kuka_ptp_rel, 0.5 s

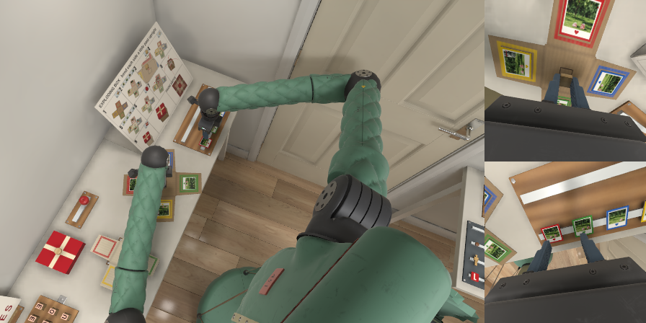R joints 9 70 -32 114 62 -79 27, 563 -506 873, 0 0 -100, 12 -99 0, 56. L joints 37 1 -66 89 35 -102 102, 610 -240 841, 0 0 -100, 54 -84 0, 21. Torso joints 849. Base. Camera 270 60 2076, 9 -39 -92, -87 -48 12

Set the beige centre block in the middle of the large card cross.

L: PTP_REL {A1 -0.04, A2 0.19, A3 -1.12, A4 -1.25, A5 -0.13, A6 1.93, A7 -0.73}
L: GRIP(15.9)
